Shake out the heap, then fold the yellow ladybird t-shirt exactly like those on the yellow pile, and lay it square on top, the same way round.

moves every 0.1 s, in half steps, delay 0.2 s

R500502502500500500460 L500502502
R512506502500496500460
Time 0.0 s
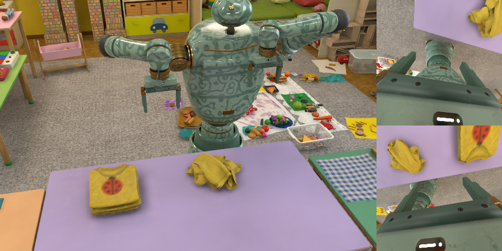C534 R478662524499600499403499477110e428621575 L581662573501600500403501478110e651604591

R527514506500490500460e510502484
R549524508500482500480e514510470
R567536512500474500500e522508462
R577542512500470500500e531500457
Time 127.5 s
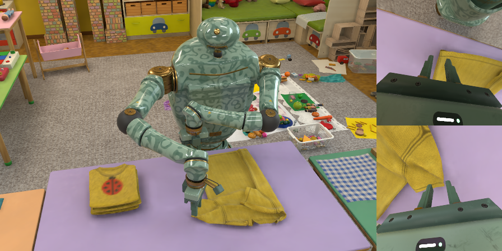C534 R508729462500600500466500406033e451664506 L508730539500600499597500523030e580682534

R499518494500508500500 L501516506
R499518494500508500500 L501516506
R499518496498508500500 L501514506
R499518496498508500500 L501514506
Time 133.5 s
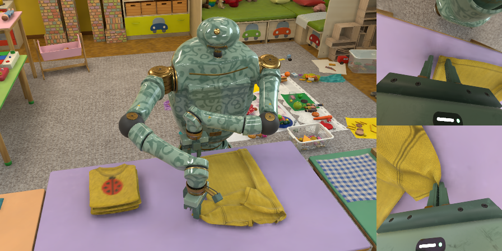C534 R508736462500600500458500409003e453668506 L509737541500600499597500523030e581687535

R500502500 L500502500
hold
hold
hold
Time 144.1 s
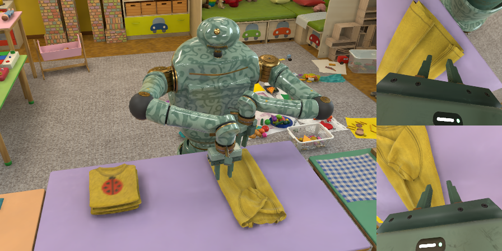C534 R531713489501600499405500468036e461648505 L558722543493600497571507570036e634674543

R472500547500464500500 L509500504506478493500
R480502547500464500500 L509500504504478493500
R488504549502464502500 L509502504503476496500
R490506549502462502500 L507504506500476498500
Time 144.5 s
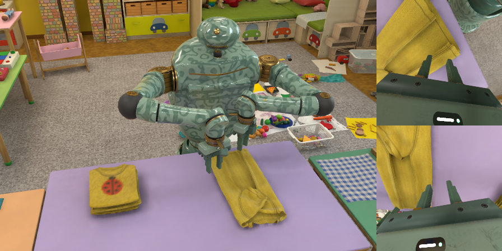C534 R525712499501600499417500444036e453648506 L560721544499600500559501581036e633669542

R494508550502462500500 L507504508500476500500
R494508550500464500500 L505502507500476500500
R496510550500464500500 L504504509500474500500
R498512551500464500500 L506506511500474500500
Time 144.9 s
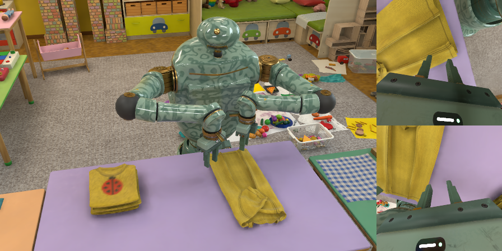C534 R523713509500600499436500423036e452650507 L562722545500600500543500590036e634667543

R497514553502464500500 L503506513500476500500e506496501
R497514553502464500500 L503506513500476500500
R499516553500462500500 L503506513500476500500
R499516553500462500500 L503506513500476500500
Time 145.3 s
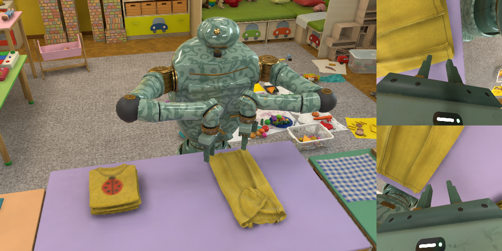C534 R523716520500600500459500409036e453652506 L563722547500600500526500597036e635667543

R501518555502464500500 L501508515500476500500
R501520553500464500500 L501508516500474500500
R503522556500462500500 L501510516500472500500
R507526557500464500500 L500514518500472500500
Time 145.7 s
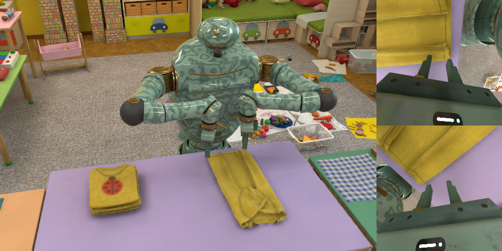C534 R523719531500600500485500401036e457655505 L563724550500600500507500600036e635665543

R512534560502464500500 L497520522502472500500
R516540561502464500500 L497524522502472500500
R514536550500470500500 L498524520500476500500
R511526537500478498500 L497518516500482500500
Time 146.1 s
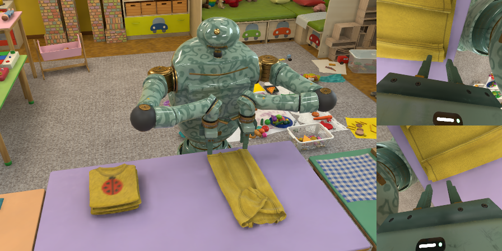C534 R525725542500600500509500400036e464659503 L563726554500600500489500599036e634665542

R506514520 L498510508500490500500
hold
R500502502500500500500
hold
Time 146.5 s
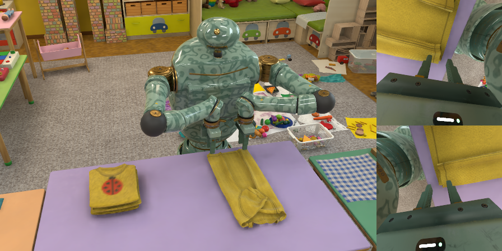C534 R527729548500600500522500403036e472664503 L563729556500600500477500597036e633667542

R500504500500500500504 L500502502500500500504
R500508498 L498508502
R503512496 L498512500e500512502
R503514495 L500514500e502514502
R503516496 L500516500e502508502
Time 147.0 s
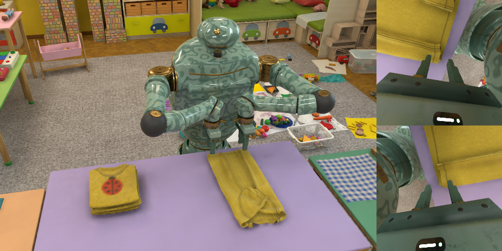C534 R527730548500600500523500403040e472665503 L563730556500600500477500597040e633667542

R503516496 L498516500
R505514497 L498514500
L500510500
R500504500
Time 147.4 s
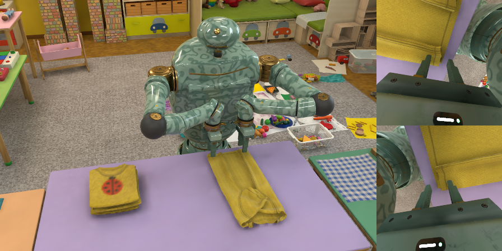C534 R528733547500600500522500403040e472668503 L562733556500600500477500597040e633671542

hold
hold
hold
R500504500
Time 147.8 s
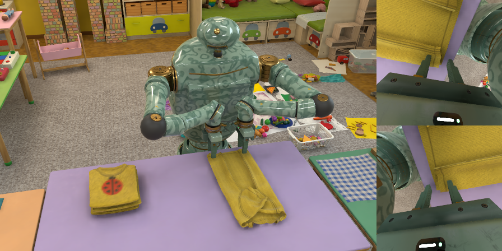C534 R528733547500600500522500403040e472668503 L563734556500600500477500597040e633672542

R500506500
R500506502
R500506502
R500506502
R500506500
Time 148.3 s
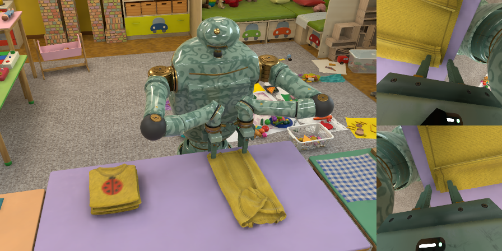C534 R528734547500600500522500403040e472669503 L563734556500600500477500597040e633672543

R500506500
R500506500
R500506500
R500506500
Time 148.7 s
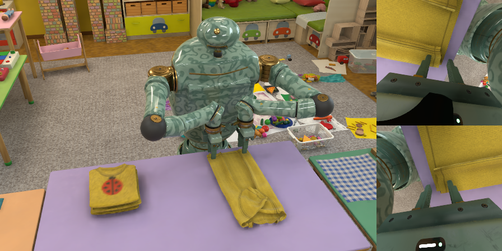C534 R528735547500600500522500403040e472670503 L563734556500600500477500597040e633672543

R500506502
R500506502
R500506500
R500508500
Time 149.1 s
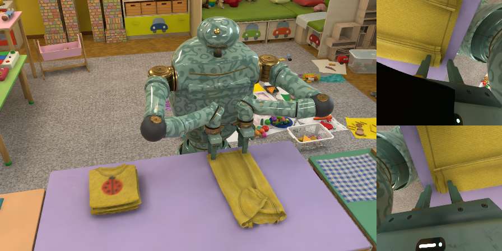C534 R528736547500600500522500403040e472670503 L563734556500600500477500597040e633672543

hold
R500502500
hold
hold
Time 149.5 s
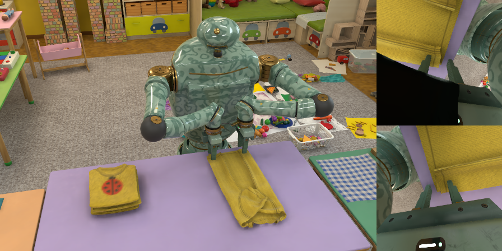C534 R528736547500600500522500403040e472670503 L563734556500600500477500597040e633672543

R500502502
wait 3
L500504500
L500506500
L500508502
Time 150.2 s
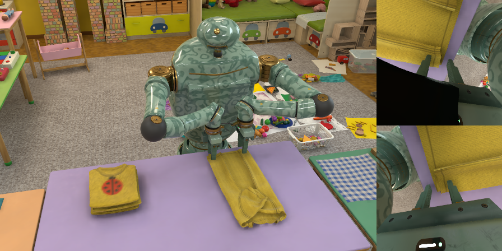C534 R528736547500600500522500403040e472670503 L563734556500600500477500597040e633672543

hold
L500506502
L500506500
L500508500
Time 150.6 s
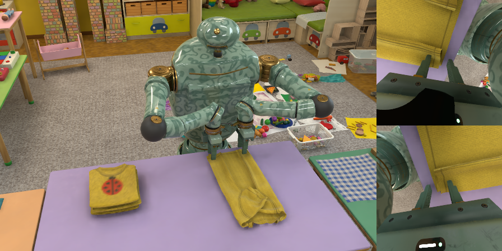C534 R528736547500600500522500403040e472670503 L563734556500600500477500597040e633673543

hold
L500506502
L500506502
L500508500
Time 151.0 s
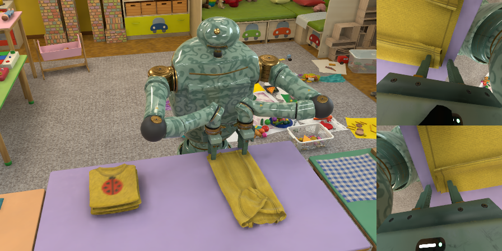C534 R528736547500600500522500403040e472670503 L563735556500600500477500597040e633673543

L500508500
hold
L500502500
hold
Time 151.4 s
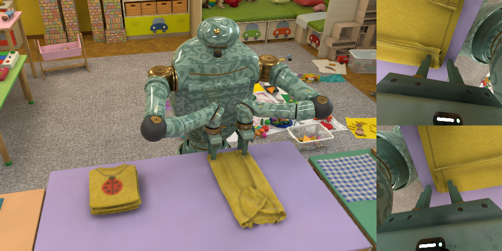C534 R528736547500600500522500403040e472670503 L562736556500600500477500597040e633674543

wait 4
R500502500
R501504496496500499500 L500504498496500499500
R502504492494500499500 L503504495494500499500
R502504490492500498500 L504504491492500498500
R502504490492500498500 L502504488492500498500
